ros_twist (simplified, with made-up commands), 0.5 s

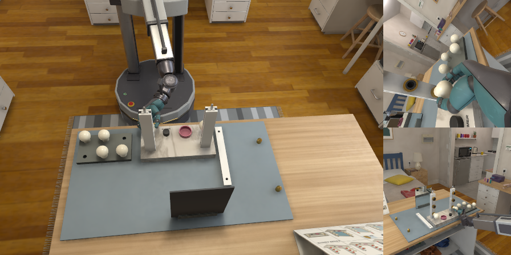R 817 44 89, 99 13 -2, 12 -93 -34, 37, tips 15 17 122, 24 69 123, 6 69 122, -8 29 64, -17 31 56. Base. Camera 1414 148 973, -56 6 -83, 4 100 5

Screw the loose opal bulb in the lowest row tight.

twist: {linear: {x: -0.005, y: -0.001, z: 0.001}, angular: {x: -0.19, y: -0.01, z: 0.01}}
gripper: {position: 0.042}
thumb: {thumb_x: -0.005, thumb_y: -0.038, thumb_z: 0.007}
index: {index_x: 0.002, index_y: 0.021, index_z: 0.003}
middle: {middle_x: 0.000, middle_y: 0.016, middle_z: 0.005}
ring: {ring_x: 0.001, ring_y: 0.000, ring_z: 0.003}
little: {little_x: 0.000, little_y: 0.000, little_z: 0.000}
cmd_vel: {linear: {x: 0.000, y: 0.000}, angular: {z: 0.000}}
